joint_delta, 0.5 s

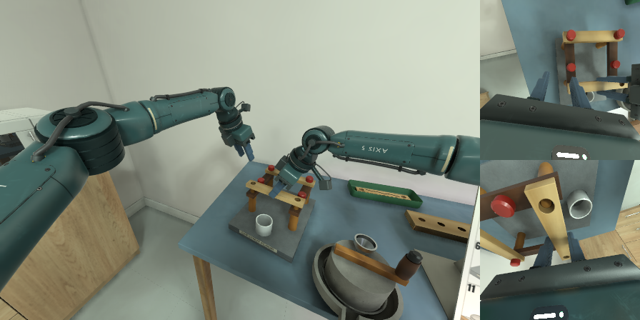R joints 106 31 -106 85 -71 58 -11, 562 -69 146, 21 38 -90, -87 49 0, 29. L joints 108 9 -104 47 115 -70 -9, 655 30 223, 28 -32 -91, -71 -70 3, 40. Torso joints 278. Base. Camera 121 7 475, 89 7 -45, 8 -100 0

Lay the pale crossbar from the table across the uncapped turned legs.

R480500492502485479502472 L499499500499500500499500 B500500500
